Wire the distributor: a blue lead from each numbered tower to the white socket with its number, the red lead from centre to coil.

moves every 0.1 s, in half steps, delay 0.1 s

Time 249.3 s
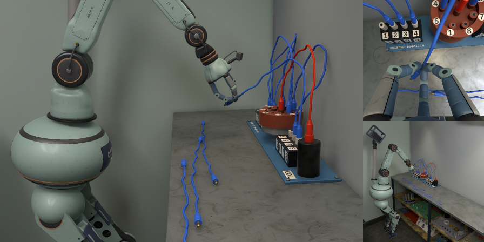C515 R543571599555583501459529414001t500486646i504503646m494504643e448455597

R531468448478484459500
R529472449478488462500
R530476451478488462500
R532478450478488462500t500518490i478486483m514491490
R531482453479490463500t500520488i476485479m517489487
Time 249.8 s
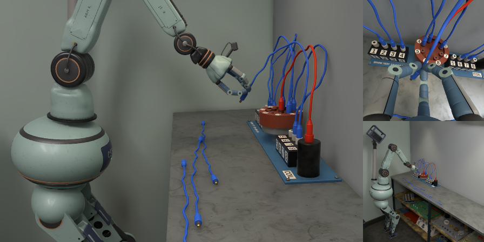C515 R552562586582558496482520404001t500486646i504503646m494504643e450456593

R528484455479492463500t500519490i478486482m515490490
R528488455480494462500t500522487i474484477m519488485
R531490458482494464500t500525484i470482472m522486481
R533496461484496467500t500528481i467480467m526484477
R531502468488498471500t500531478i465478462m528482473
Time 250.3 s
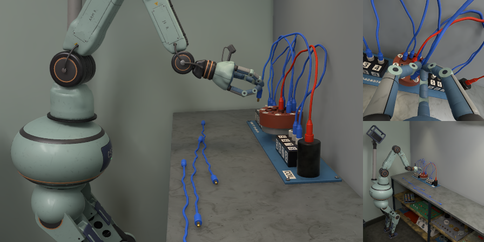C515 R560558573596527495493505400001t500487646i504503646m495504642e463464586

R533512477491498479500t500534475i462477456m531481468
R536522484493498485500t500529480i466479465m527484475
R532526493t500524485i471482474m521487483
R524524499t500518490i478486482m515491490
R514516502t500517491i480487484m513492491
